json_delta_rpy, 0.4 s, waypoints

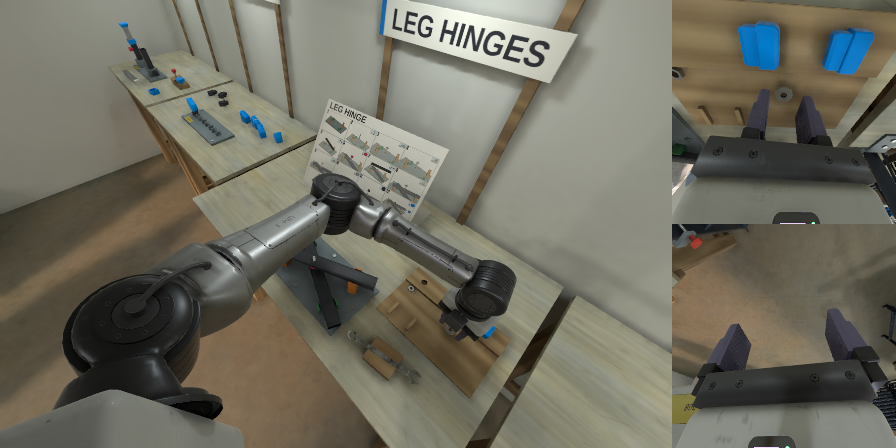R 299 -359 257, 0 0 -100, 0 -100 0, 94. L 523 184 39, -1 0 -100, 22 -98 0, 34. Base. Head 68 49. Camera 189 72 646, 25 61 -75, 93 -37 0

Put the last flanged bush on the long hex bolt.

{"right": {"position": {"x": 0.2, "y": 0.2, "z": 0.0}}, "left": {"position": {"x": -0.6, "y": 0.4, "z": -22.4}, "rotation": {"roll": -0.1, "pitch": -0.2, "yaw": -0.2}}, "base": {"forward": 0.1, "left": -0.1, "turn_left": 0.0}, "head": {"pan": -0.1, "tilt": 0.0}}
